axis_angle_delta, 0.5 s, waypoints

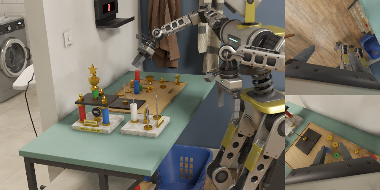R 406 -594 163, 67 7 -74, 10 -100 0, 44. L 308 351 229, 0 0 -100, 0 -100 0, 110. Base. Camera 937 1616 793, -23 -91 -34, -96 26 -5

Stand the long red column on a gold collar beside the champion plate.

right position: -4.1 -13.0 -2.0; rotation: 0.00 0.35 -0.94 20.0
left position: 0.0 0.0 0.0
base: 0.0 0.0 0.0
